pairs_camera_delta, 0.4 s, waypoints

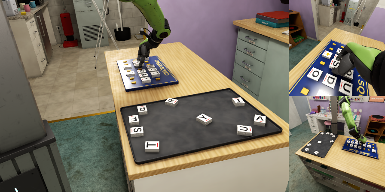R -23 -169 1158, -30 88 36, -24 -43 87, 14, tips 15 27 124, 15 68 125, 7 44 63, -10 42 56. Base. Camera 1344, -7 -88 -48

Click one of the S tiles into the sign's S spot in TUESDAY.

position x=+2 y=+17 z=+10 rotation rx=+2.5 ry=+3.1 rz=-1.5 grip=-14 thumb thumb_x=+2 thumb_y=+15 thumb_z=-4 index index_x=+2 index_y=-15 index_z=-4 middle middle_x=+0 middle_y=+0 middle_z=+0 ring ring_x=+0 ring_y=-1 ring_z=+1 | base forward=+0 left=+0 turn_left=+0.0
